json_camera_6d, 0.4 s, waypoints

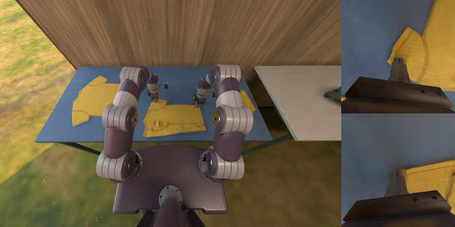R 208 -64 884, 0 50 86, 10 86 -50, 2. L -115 -104 904, 0 50 87, 10 86 -49, 1. Base. Head 0 60. Camera 750, 0 -50 -87
{"right": {"position": [0.208, -0.064, 0.884], "rotation": [0.995, -0.084, 0.049, 0.098, 0.860, -0.501], "gripper": 0.002}, "left": {"position": [-0.115, -0.104, 0.904], "rotation": [0.995, -0.087, 0.045, 0.098, 0.864, -0.493], "gripper": 0.001}, "base": [0.000, 0.000, 0.000], "head": [0.000, 1.047]}

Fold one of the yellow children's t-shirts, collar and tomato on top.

{"right": {"position": [0.208, -0.066, 0.871], "rotation": [0.996, -0.082, 0.047, 0.094, 0.860, -0.502], "gripper": 0.003}, "left": {"position": [-0.115, -0.112, 0.881], "rotation": [0.994, -0.096, 0.046, 0.107, 0.864, -0.492], "gripper": 0.005}, "base": [0.000, 0.000, 0.000], "head": [0.000, 1.047]}
